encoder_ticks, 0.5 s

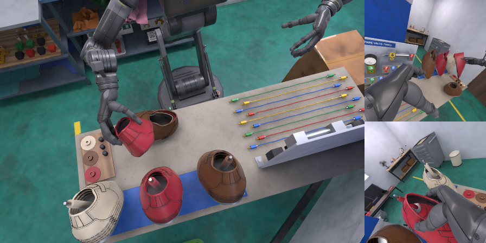R joints 19 48 9 117 34 -72 108, 533 -406 365, 78 49 -39, 43 -87 -22, 70, tips 15 4 126, 21 87 126, 4 92 126, -13 95 122, -28 95 107. L joints 32 81 -26 116 130 -45 17, 391 216 379, -19 -83 -53, -96 26 -7, 96, tips 16 12 123, 21 -102 125, 3 -106 126, -13 -107 122, -27 -102 104. Torso joints 340. Base. Camera 808 -312 993, -37 10 -92, 33 94 -2
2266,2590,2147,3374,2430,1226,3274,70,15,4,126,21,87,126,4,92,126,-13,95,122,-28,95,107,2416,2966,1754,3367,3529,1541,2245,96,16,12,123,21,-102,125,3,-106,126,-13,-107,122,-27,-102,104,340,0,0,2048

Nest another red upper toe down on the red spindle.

2648,2423,1848,3151,2042,1031,3439,53,16,23,125,21,74,125,4,84,125,-12,90,122,-28,89,109,2416,2967,1755,3368,3530,1541,2245,96,15,12,123,21,-105,125,3,-106,126,-13,-106,122,-28,-104,102,339,0,0,2048
